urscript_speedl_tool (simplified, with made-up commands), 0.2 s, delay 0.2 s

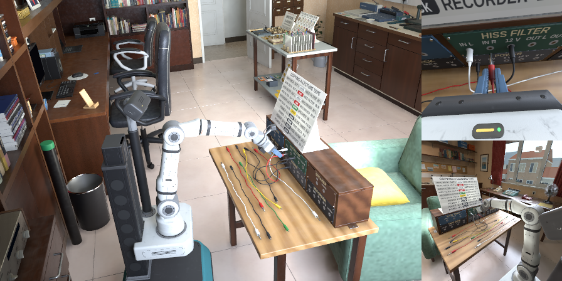R 283 982 1668, 66 73 16, 23 0 -97, 12. Camera 1862, -3 47 88, 100 7 0

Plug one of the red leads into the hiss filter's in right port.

speedl(in_tool([0.023, 0.000, 0.023, 0.00, 0.00, 0.00]), a=5)
rq_move(255)
